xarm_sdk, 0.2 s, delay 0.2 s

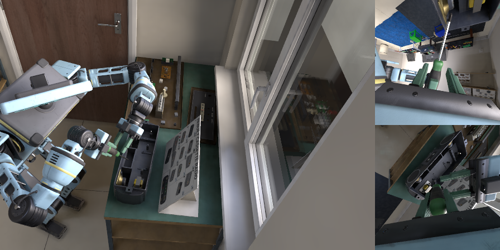R 467 -32 295, 29 49 -82, 12 84 54, 30. L 482 8 276, -12 -83 -54, 95 -25 17, 44. Base. Camera 943 -758 1461, -15 65 -75, 92 36 13
right.set_servo_cartesian([467.1, -32.0, 295.4, 146.9, 10.7, 164.9])
right.set_gripper_position(230)
left.set_servo_cartesian([482.5, 8.0, 276.0, 162.6, 55.5, 60.9])
left.set_gripper_position(343)
base.move(0.0, 0.0, 0.0)

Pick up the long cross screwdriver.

right.set_servo_cartesian([484.9, -22.3, 296.9, 153.8, 12.3, 172.0])
right.set_gripper_position(0)
left.set_servo_cartesian([489.6, 58.5, 293.8, 164.2, 47.7, 68.3])
left.set_gripper_position(435)
base.move(-0.1, 0.2, 0.0)
